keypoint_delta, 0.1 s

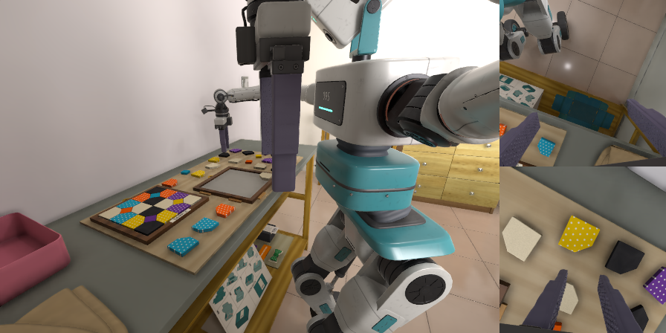R -137 303 1114, 1 100 9, 15 -9 98, 45. L 31 99 292, 0 100 0, 3 0 -100, 128. Base. Camera 1180, -1 34 94, 100 4 0

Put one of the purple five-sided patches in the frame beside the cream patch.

R507504549495502510522498503 L500500500 B500500500
